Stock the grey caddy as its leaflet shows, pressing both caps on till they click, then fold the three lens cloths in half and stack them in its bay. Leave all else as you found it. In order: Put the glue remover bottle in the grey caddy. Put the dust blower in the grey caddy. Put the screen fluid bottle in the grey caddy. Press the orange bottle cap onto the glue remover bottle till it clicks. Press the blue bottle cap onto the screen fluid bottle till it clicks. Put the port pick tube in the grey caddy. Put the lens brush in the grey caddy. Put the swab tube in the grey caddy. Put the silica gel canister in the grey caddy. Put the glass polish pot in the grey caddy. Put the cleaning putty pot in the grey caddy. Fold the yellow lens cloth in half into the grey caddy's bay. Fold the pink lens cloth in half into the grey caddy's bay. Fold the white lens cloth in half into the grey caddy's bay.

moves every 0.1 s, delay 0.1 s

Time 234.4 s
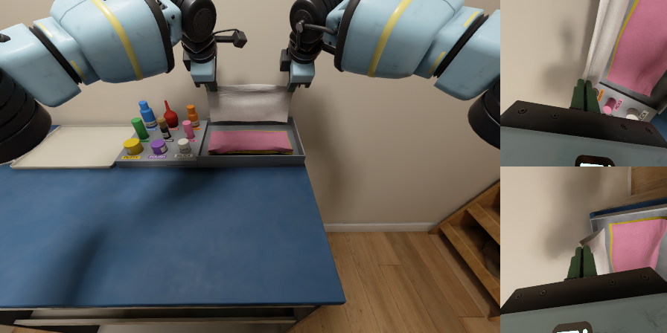C546 R528562384500584554499554416002e574524293 L473563385500584555499555416002e425527294 E500545

R499515492 L500516492
R499513490501500500500e512500497 L500514490501500500500
R500511489502500500500e514499496 L499511488502500500500
R500510487502500500500e515498495 L500510487502500500500
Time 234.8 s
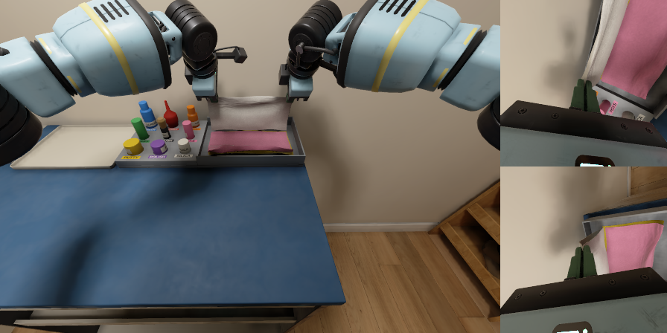C546 R528568380501583555500555417002e578526292 L473569381500583555499555417002e420530294 E500545

R500509486502500500500e515499495 L500509486502500500500
R500508486502500500500 L500509486502500500500
R500509486502500500500 L500509486502500500500
R500509486502500500500 L500510486502500500500
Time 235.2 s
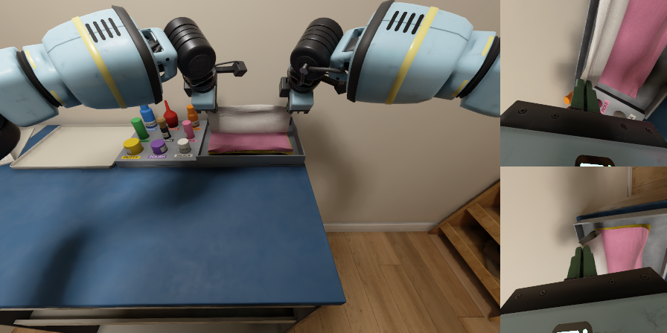C546 R528572374501581558500558419002e584525290 L473573375500581558499558419002e414530293 E500545

R500510487503500500500 L500510487502500500500
R500510487503500500500 L500510487503500500500
R500511487503499500500 L500511487503500500500
R500511488503500500500 L500511488503500500500
